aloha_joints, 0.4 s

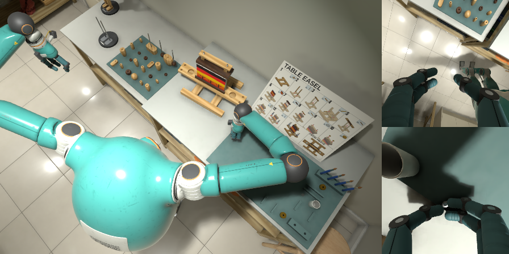R joints 90 93 -84 121 -92 68 34, 408 -338 14, 0 -1 -100, -96 -28 1, 3, tips 0 -11 129, 12 11 131, -12 6 129. L joints 81 121 -37 110 -59 104 -67, 341 441 302, 0 0 -100, 0 -100 0, 30, tips 0 25 146, 12 -23 147, -12 -23 147. Torso joints 416. Base. Camera -25 -278 1102, 33 13 -93, 32 -95 -2
[1.422, 2.107, -0.642, 1.924, -1.029, 1.816, -1.162, 0.24, 0.000, 0.025, 0.146, 0.012, -0.023, 0.147, -0.012, -0.023, 0.147, 1.579, 1.623, -1.475, 2.119, -1.604, 1.191, 0.589, 0.02, 0.000, -0.011, 0.129, 0.012, 0.011, 0.131, -0.012, 0.006, 0.129, 0.416, 0.000, 0.000, 0.000]

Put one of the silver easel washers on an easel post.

[1.422, 2.108, -0.644, 1.924, -1.029, 1.815, -1.163, 0.24, 0.000, 0.025, 0.146, 0.012, -0.023, 0.147, -0.012, -0.023, 0.147, 1.652, 1.647, -1.409, 2.154, -1.524, 1.288, 0.597, 0.00, 0.000, -0.009, 0.128, 0.012, 0.006, 0.129, -0.012, 0.006, 0.129, 0.417, 0.000, 0.000, 0.000]
